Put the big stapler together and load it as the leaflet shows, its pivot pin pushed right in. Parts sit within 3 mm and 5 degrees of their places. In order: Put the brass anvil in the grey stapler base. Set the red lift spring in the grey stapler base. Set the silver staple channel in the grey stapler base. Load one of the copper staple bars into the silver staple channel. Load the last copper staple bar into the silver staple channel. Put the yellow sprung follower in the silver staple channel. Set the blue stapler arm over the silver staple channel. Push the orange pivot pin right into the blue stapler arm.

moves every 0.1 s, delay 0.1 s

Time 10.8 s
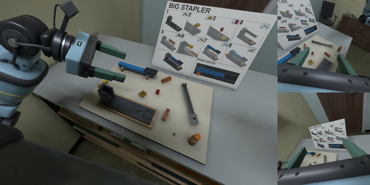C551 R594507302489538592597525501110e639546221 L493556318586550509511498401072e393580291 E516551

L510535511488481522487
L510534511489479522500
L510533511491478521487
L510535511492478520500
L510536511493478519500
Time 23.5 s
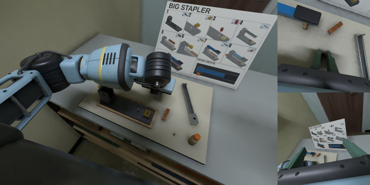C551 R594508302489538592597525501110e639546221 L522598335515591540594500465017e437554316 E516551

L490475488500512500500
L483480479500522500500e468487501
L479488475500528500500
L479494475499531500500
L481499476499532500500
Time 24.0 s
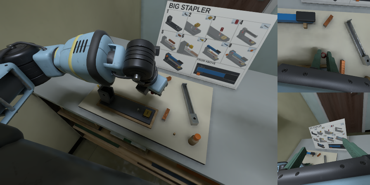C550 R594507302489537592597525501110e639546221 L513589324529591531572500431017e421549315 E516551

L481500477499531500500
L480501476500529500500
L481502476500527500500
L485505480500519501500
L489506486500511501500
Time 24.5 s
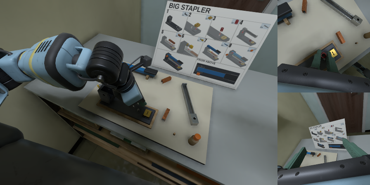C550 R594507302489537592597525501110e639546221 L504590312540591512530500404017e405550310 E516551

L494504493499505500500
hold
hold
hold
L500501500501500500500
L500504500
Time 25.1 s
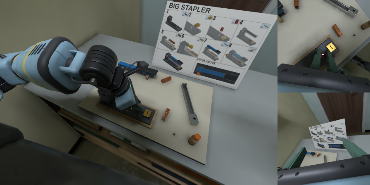C551 R594507302489537592597525501110e639546221 L502591310541591510525499403017e403551309 E516551

L500506500501500500500
L500506500
L500505500
L500505500e498498500
L500505500e499498500
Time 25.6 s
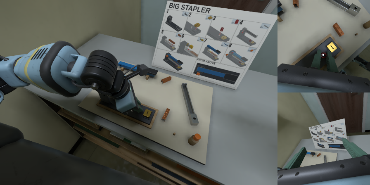C551 R594507302489537592597525501110e639546221 L502594310541591511525500403017e403552309 E516551

L500505500
L500506500
L500505500
hold
hold
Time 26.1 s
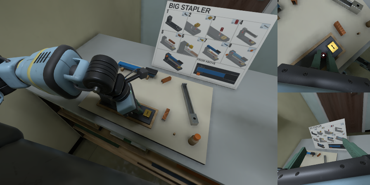C551 R594507302489537592597525501110e639546221 L502597310541591511525500403017e403553309 E516551

L500501500500500500510
L500501500500500500509
hold
hold
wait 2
L501488500
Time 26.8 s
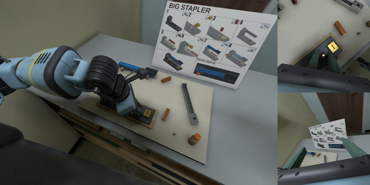C551 R594507302489537592597525501110e639546221 L502597310541591511525500403026e403553309 E516551

L505477500500498500500
L520476500501489500500
L535482500500479500500
L541489500500472499500
L539495500500469499506
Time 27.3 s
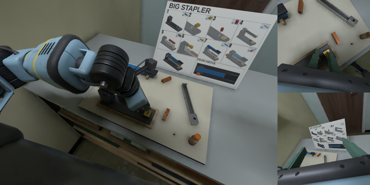C551 R594507302489538592597525501110e639546221 L513587310538590520546501411026e421549315 E516551

L536498500500469499500e558495507
L534499500501469500506
L535500500501468500500
L535501499500469499506
L536501500500469499500e556487489
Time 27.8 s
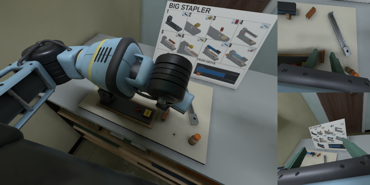C551 R594507302489538592597525501110e639546221 L533586310520590539588501452044e453548315 E516551

L537502501501470499500e555477486
L535504502501476499500e547481484
L529508504500482500500e537493484
L519510506500489500500
L510513506
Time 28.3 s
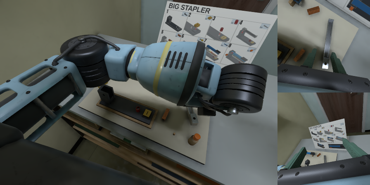C550 R594507302489538592597525501110e639546221 L550589312501590544600501496044e477542308 E516551

L504508504500499499500
hold
L500500500
hold
L500501501
L500507504
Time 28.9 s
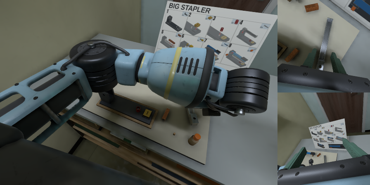C551 R594507302489537592597525501110e639546221 L552592313500590544600501498044e477543307 E516551

L500513507
L500516508501501500500
L500516507
L500513506
L500509505
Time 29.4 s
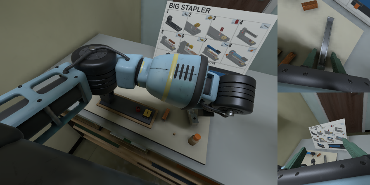C551 R594507302489538592597525501110e639546221 L552599316501589545600501497044e477547307 E516551

hold
hold
L501500499500500500469
hold
L500500500
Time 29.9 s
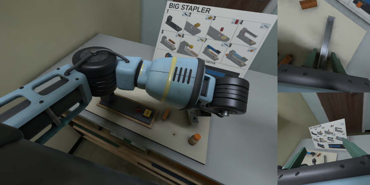C551 R594507302489537592597525501110e639546221 L552601317501589545600501497029e477547307 E516551

hold
hold
hold
L500488500
L498475500500501500500
L491465500500506500500
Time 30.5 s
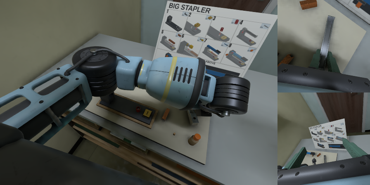C551 R594507302489538592597525501110e639546221 L552597317501589545600501497022e476544308 E516551

L483462500500513500500
L472468500500521500500
L465479500500528500500
L464488500500531500500
L465493500500531501500
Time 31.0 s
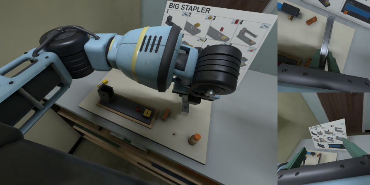C551 R594507302489537592597525501110e639546221 L539582317517589542592500461022e452537316 E516551

L467495499500531501500
L469495499500531500500
L470496500500531500500e445500498
L470496500500531500500
L470495500500531500500
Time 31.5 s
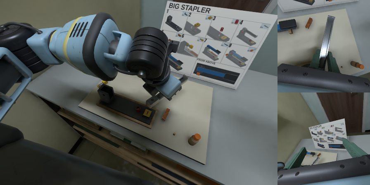C551 R594507302489537592597525501110e639546221 L521579317538589525554500416022e422538316 E516551

L469495500500531501500
L469495500500531501500
L468495500500532500500
L465495500500532500500
L462496500500530500500
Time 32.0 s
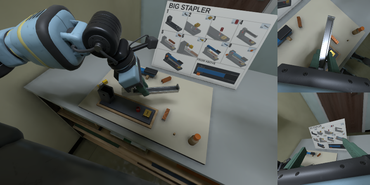C551 R594507302489537592597525501110e639546221 L504576316545589499498500400022e402541309 E516551

L463499500500527500500
L467502500500522500500
L477506500500513501500
L486510500500506501500e490501494
L494507500
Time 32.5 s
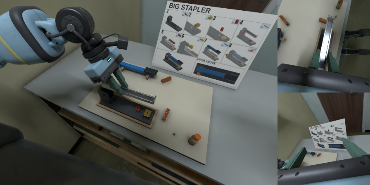C551 R594507302489537592597525501110e639546221 L487578316542589481460499408022e392543304 E516551

hold
hold
L500501500
L500503500
L500505499499501500500
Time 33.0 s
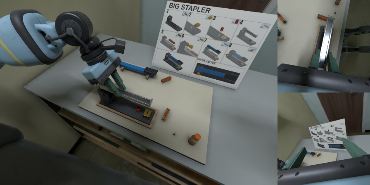C551 R594507302489537592597525501110e639546221 L486579316541589481459499409022e391543303 E516551

L500505499
L500505500
L499506500
L499506500
L500505500
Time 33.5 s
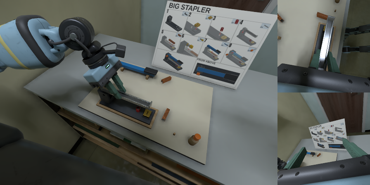C551 R594507302489537592597525501110e639546221 L486583316541589480458499409022e391544303 E516551

L500504500
L500505500
L500505500
L500505500
L500505500
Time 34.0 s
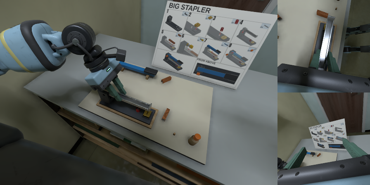C551 R594507302489538592597525501110e639546221 L486586316541589480458499409022e391546303 E516551

L500505500
L499505501
L499505501
L500505500
L500505500
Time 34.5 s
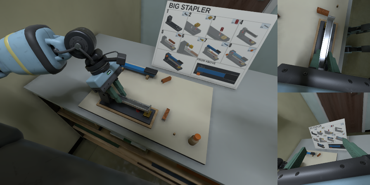C551 R594507302489537592597525501110e639546221 L486589316541589480458499409022e391547303 E516551

L500505500
L500505500
L500505500
hold
hold
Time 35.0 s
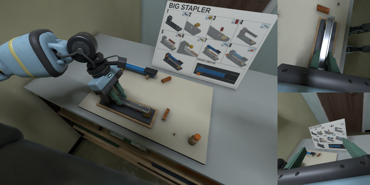C551 R594507302489537592597525501110e639546221 L486592316541589480458499409022e391548302 E516551

L500500499500500500512
hold
hold
hold
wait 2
L503490503500499500500
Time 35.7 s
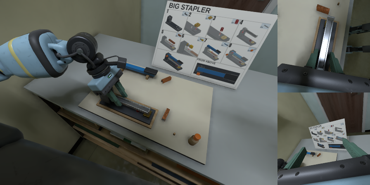C551 R594507302489537592597525501110e639546221 L486592316541589480458499409034e390548302 E516551

L509480507500497500500
L522481517500490500500
L533489526500483500500e527493516
L540495531500476500500e532493517
L542498533501472499500e534494516
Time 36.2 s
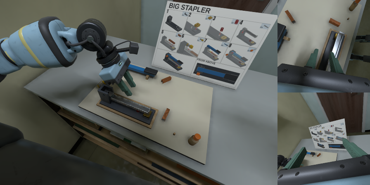C551 R594507302489538592597525501110e639546221 L499585327544589490482498402034e402545309 E516551

L542499533501470499500
L542500533501469499500
L541501532501471500500
L539503530501474500500
L533506526501480499500
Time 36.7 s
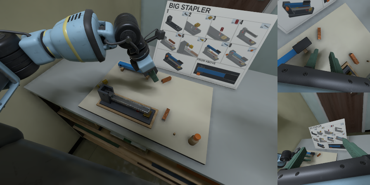C551 R594507302489538592597525501110e639546221 L521585344543589515535500406034e424542316 E516551

L527509521501486499500
L519512514500492500500
L512513508500496500500
L506508504
hold
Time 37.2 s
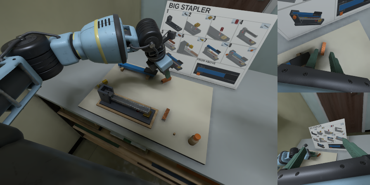C551 R594507302489538592597525501110e639546221 L531590351540589522548500412034e435545317 E516551

hold
hold
L503507502
L506514504
L507517504
L507515504
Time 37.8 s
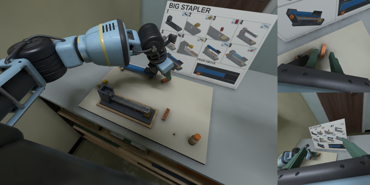C551 R594507302489538592597525501110e639546221 L533595353540589522548500412034e437547317 E516551

L506512503
L504509502
hold
L500501500
L500500500500500500473
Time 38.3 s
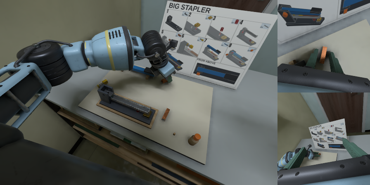C551 R594507302489537592597525501110e639546221 L535599354540589522548500412034e440549317 E516551

hold
hold
hold
hold
hold
L500487500
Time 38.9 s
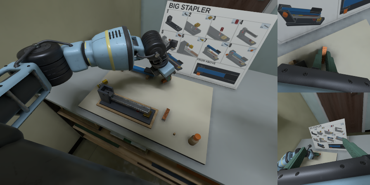C551 R594507302489537592597525501110e639546221 L535599354540589522548500412012e440549317 E516551

L499473499500501500500
L492464490500505500500
L485463479500511500500e477481501
L477473467500519500500e470486500
L472485457500526500500
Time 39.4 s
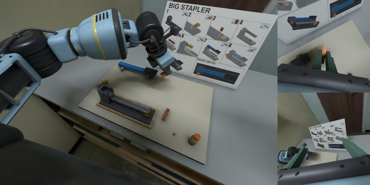C550 R594507302489537592597525501110e639546221 L529582345544589515533500406012e431541317 E516551

L469494453499531500500
L468497453499533501500
L468499452500532501500
L469500453500530500500
L472503459499525500500
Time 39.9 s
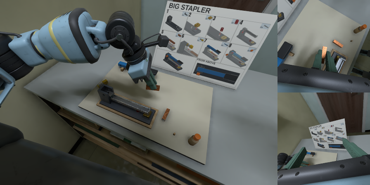C551 R594507302489537592597525501110e639546221 L512580319545589490476501403012e412544314 E516551

L477506466499518500500
L485510476499510500500
L491512486499505500500e491503496
L496509494
hold
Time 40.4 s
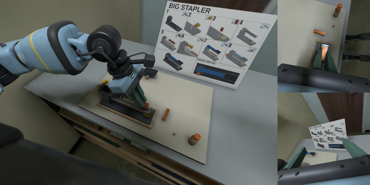C551 R594507302489537592597525501110e639546221 L505584308542588480458500409012e405546311 E516551

hold
hold
L501501500
L502503499
L502505499
L501505499
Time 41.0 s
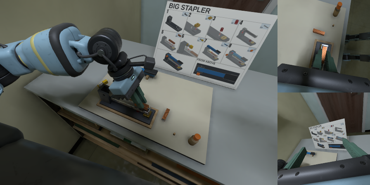C551 R594507302489538592597525501110e639546221 L505586308542588480458500409012e406547311 E516551

L500505500
L500506500
L501506500
L501504499
L501502499
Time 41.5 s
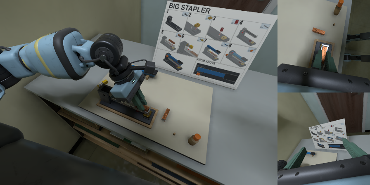C551 R594507302489537592597525501110e639546221 L506589307542588480459500409012e406548311 E516551

L501501500
L501501500
L500501500
L500501500499500500500
hold
hold
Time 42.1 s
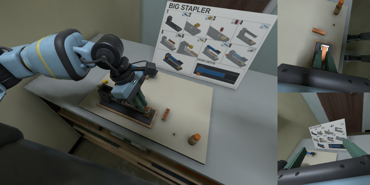C550 R594507302489537592597525501110e639546221 L506589307542588480459499409012e406549311 E516551

L500501500500500500513
hold
hold
hold
hold
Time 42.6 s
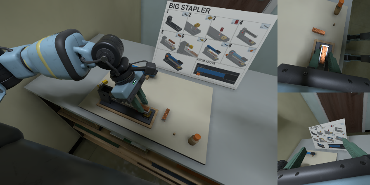C551 R594507302489537592597525501110e639546221 L506589307542588480459499409025e406549311 E516551

hold
L502490499500497501500
L505481499500493501500
L510483497501484501500
L514491496501474501500
L514496495500470501500
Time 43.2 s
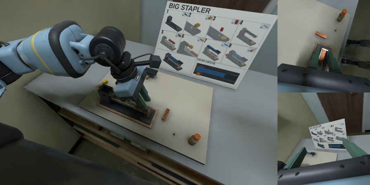C550 R594507302489537592597525501110e639546221 L510583306544589491482499402025e409545312 E516551

L513498495500469501503
L512500496500469502500e520491507
L512501496499469502503e525491507
L511501496499469502500e528493507
L511502497500469501504
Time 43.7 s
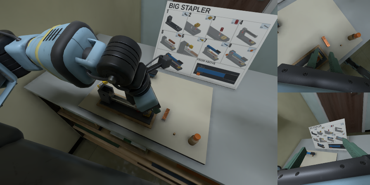C550 R594507302489537592597525501110e639546221 L517583304539591516539499408031e421541316 E516551

L512503497500469501500
L513504497499469501500
L514507498499469501500
L513510499499471501500
L510513501499480501500e527503498
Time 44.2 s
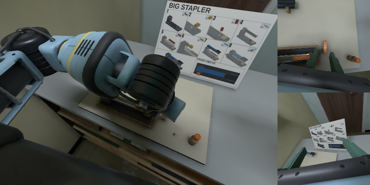C550 R594507302489538592597525501110e639546221 L523586303522592533583500444035e442541317 E516551

L507513503499491500500
L504508503500497500500
L501503501
hold
hold
L501507503
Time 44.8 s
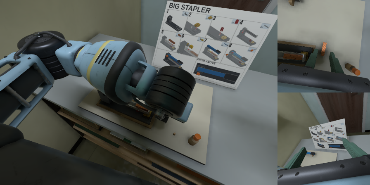C550 R594507302489537592597525501110e639546221 L526590304519592534587501452035e445542317 E516551

L503515506
L504517507
L504516505501501500500
L503512504
L502509503
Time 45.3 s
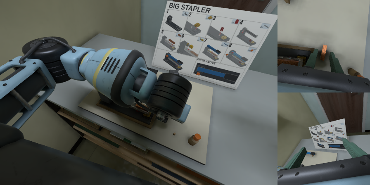C551 R594507302489538592597525501110e639546221 L527597307519592535587501451035e446547317 E516551

L501505502
hold
hold
L500500500500500500472
hold
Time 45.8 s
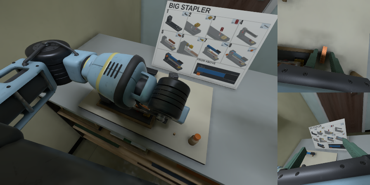C551 R594507302489537592597525501110e639546221 L527599307519592535587501451034e446547317 E516551

hold
hold
hold
hold
L500488500
L499474500
